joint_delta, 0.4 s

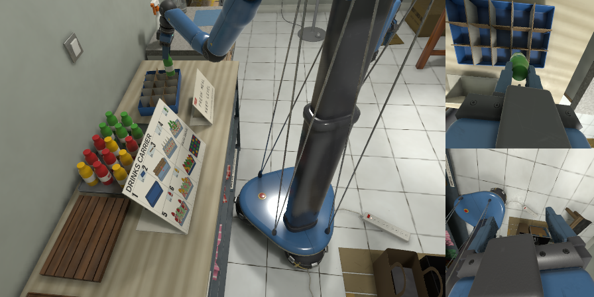R joints 49 4 110 0 -114 -49, 321 -495 974, 0 0 -100, 0 -100 0, 94. L joints 25 28 79 -11 -97 43, 569 492 1005, 8 24 -97, 94 -34 0, 29. Torso joints 798. Base. Camera -736 491 1761, 64 -11 -76, -25 -96 -7

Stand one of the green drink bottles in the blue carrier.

R500500499500500500500 L496502493501506505494 B500500500
